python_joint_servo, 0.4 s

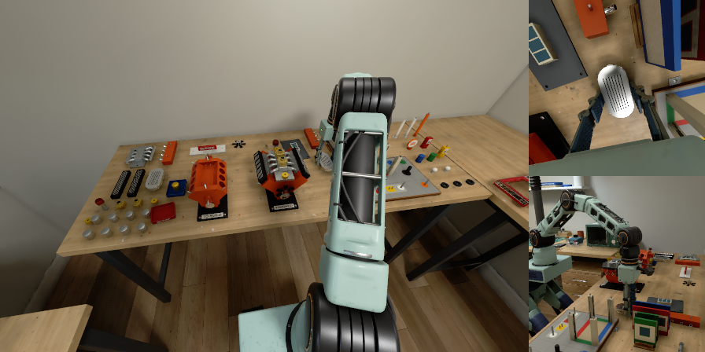R joints 19 52 -6 64 6 65 -25, 614 -238 825, -1 0 -100, 0 -100 0, 55. Torso joints 252. Base. Camera 0 123 1391, 70 -11 -71, -15 -99 0
arm.servo_j([0.326, 0.899, -0.113, 1.121, 0.097, 1.133, -0.439])
arm.gripper.move(0.055)
torso.move(0.252)
base.move(0.000, 0.000, 0.000)

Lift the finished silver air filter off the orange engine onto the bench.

arm.servo_j([0.327, 0.899, -0.113, 1.122, 0.097, 1.132, -0.440])
arm.gripper.move(0.070)
